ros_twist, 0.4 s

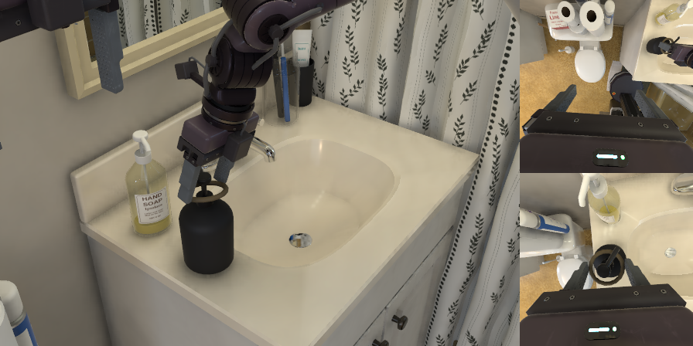R 606 86 149, 25 14 -96, 2 -99 -14, 67. L 501 357 436, 0 0 -100, 0 -100 0, 110. Camera 97 591 676, 51 -63 -58, -78 -62 0

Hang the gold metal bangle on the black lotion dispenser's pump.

right_twist: {linear: {x: -0.005, y: 0.003, z: -0.044}, angular: {x: -0.30, y: -0.46, z: 0.00}}
right_gripper: {position: 0.058}
left_twist: {linear: {x: 0.000, y: 0.000, z: 0.000}, angular: {x: 0.00, y: 0.00, z: 0.00}}
left_gripper: {position: 0.110}
